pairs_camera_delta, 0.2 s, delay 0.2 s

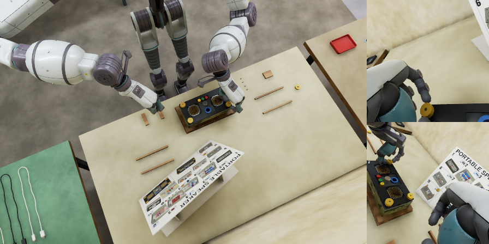R -140 -67 1068, 1 31 95, 85 50 -17, 15, tips 24 34 133, 26 83 135, 9 55 92. L 210 -83 1193, 3 33 94, -81 -55 22, 12, tips 17 -36 133, 33 -81 136, 8 -55 90. Base. Camera 1185, -1 -31 -95

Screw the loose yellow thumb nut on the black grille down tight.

R: position x=+0 y=+0 z=+0 grip=-1 thumb thumb_x=+0 thumb_y=+0 thumb_z=+0 index index_x=+1 index_y=+0 index_z=+0 middle middle_x=+0 middle_y=+0 middle_z=+0 | L: position x=+0 y=+0 z=+0 grip=-12 thumb thumb_x=+7 thumb_y=-5 thumb_z=-1 index index_x=-6 index_y=+7 index_z=-2 middle middle_x=+0 middle_y=+0 middle_z=-1 | base forward=+0 left=+0 turn_left=+0.0
